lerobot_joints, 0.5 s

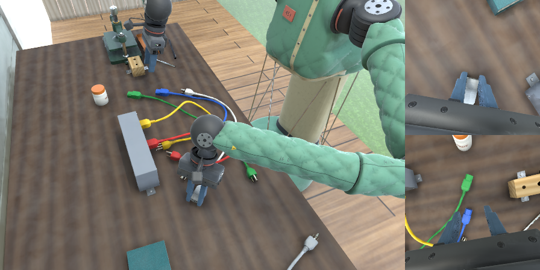R joints 97 46 -92 119 80 -88 83, 716 -152 122, 25 -5 -97, -18 -98 0, 46. L joints 71 54 -72 105 59 -91 80, 834 347 18, 31 19 -93, 53 -85 0, 22. Torso joints 551. Camera 1037 682 712, -37 -56 -74, -84 54 1
{"right_j1.pos": 96.8, "right_j2.pos": 46.3, "right_j3.pos": -92.3, "right_j4.pos": 118.9, "right_j5.pos": 80.0, "right_j6.pos": -88.1, "right_j7.pos": 83.5, "right_grip.pos": 42, "left_j1.pos": 70.9, "left_j2.pos": 53.6, "left_j3.pos": -71.5, "left_j4.pos": 104.6, "left_j5.pos": 58.5, "left_j6.pos": -91.4, "left_j7.pos": 79.7, "left_grip.pos": 20, "t1.pos": 551.2}

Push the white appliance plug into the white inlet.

{"right_j1.pos": 96.9, "right_j2.pos": 46.1, "right_j3.pos": -92.2, "right_j4.pos": 118.8, "right_j5.pos": 80.2, "right_j6.pos": -88.2, "right_j7.pos": 83.5, "right_grip.pos": 42, "left_j1.pos": 72.0, "left_j2.pos": 55.8, "left_j3.pos": -68.3, "left_j4.pos": 103.8, "left_j5.pos": 65.0, "left_j6.pos": -88.7, "left_j7.pos": 80.4, "left_grip.pos": 11, "t1.pos": 549.7}
